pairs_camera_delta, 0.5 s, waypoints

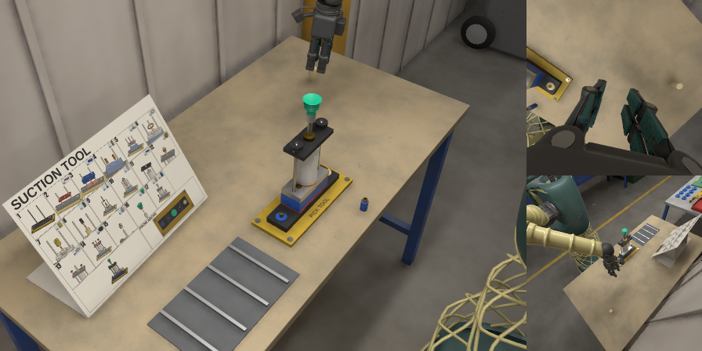R 145 -303 1514, -9 70 71, 28 -66 69, 38. Base. Camera 1058, 1 -72 -69

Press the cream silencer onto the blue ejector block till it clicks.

position x=+23 y=-49 z=+194 rotation rx=+1.0 ry=-10.9 rz=-6.5 | base forward=+0 left=+0 turn_left=+0.0
